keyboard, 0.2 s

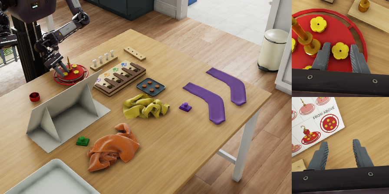R -680 987 1467, 25 71 -66, -93 1 -36, 44. L -492 1250 1719, 63 72 -30, -43 0 -90, 36. Base. Camera 2112, 0 64 77, 100 0 0

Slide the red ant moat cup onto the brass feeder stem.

L> r18
